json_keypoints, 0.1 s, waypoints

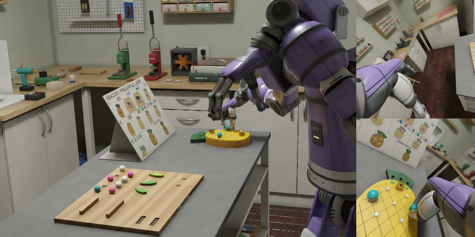R -64 -787 918, 0 -2 -100, 48 -88 2, 7, tips 15 32 124, 15 62 125, 7 45 63, -10 43 56. L 427 235 1281, 0 0 -100, -100 0 0, 96, tips 15 12 123, 21 -106 124, 4 -106 125, -13 -107 122. Base. Camera 954 1235 1569, -35 -90 -26, -93 37 -4
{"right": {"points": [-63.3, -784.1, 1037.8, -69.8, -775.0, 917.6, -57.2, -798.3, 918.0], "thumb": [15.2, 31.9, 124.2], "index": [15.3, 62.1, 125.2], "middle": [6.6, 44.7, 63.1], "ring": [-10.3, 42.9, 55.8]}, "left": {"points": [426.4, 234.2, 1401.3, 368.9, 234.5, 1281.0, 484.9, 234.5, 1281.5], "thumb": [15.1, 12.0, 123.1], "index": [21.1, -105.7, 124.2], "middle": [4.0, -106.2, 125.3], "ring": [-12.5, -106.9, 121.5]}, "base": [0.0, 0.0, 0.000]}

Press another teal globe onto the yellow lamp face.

{"right": {"points": [-63.3, -784.2, 1029.8, -68.3, -777.8, 909.6, -58.8, -795.4, 910.0], "thumb": [19.2, 67.9, 107.2], "index": [22.3, 27.1, 107.2], "middle": [6.6, 44.7, 64.1], "ring": [-10.3, 42.9, 55.5]}, "left": {"points": [426.7, 234.4, 1401.6, 369.2, 234.7, 1281.3, 485.2, 234.8, 1281.8]}, "base": [-0.3, 0.0, 0.000]}
